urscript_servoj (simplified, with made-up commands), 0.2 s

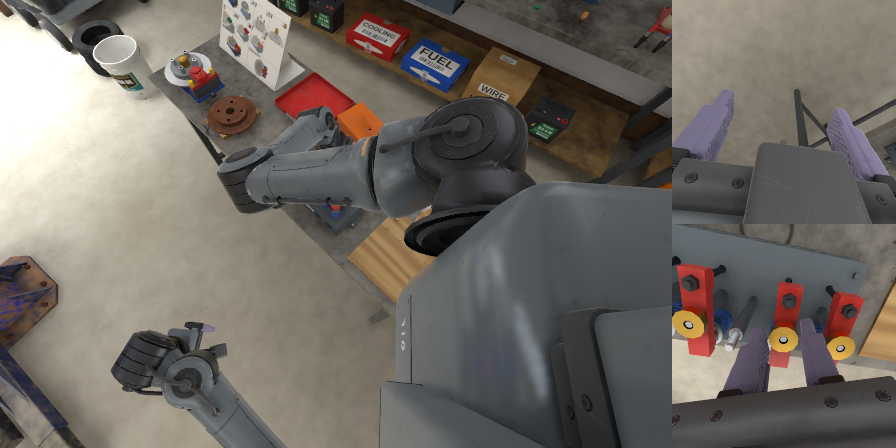R joints 62 5 122 92 61 -29 102, 221 -541 171, 0 0 -100, -94 33 0, 32. L joints 18 -7 -37 86 21 -106 17, 463 -8 302, 0 0 -100, 0 -100 0, 94. Torso joints 772. Base. Head -85 68. Camera 165 -57 1020, 3 -37 -93, -100 -9 0
right: servoj([1.0787, 0.0883, 2.1290, 1.6019, 1.0698, -0.5086, 1.7781])
right: rq_move(168)
left: servoj([0.3216, -0.1192, -0.6437, 1.5068, 0.3641, -1.8530, 0.2957])
left: rq_move(0)
set_torso([0.772])
set_base([0.000, 0.000, 0.0000])
set_head([-1.4838, 1.1860])

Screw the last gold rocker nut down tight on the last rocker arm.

right: servoj([1.0007, 0.0403, 2.0330, 1.5881, 1.1418, -0.5804, 1.3613])
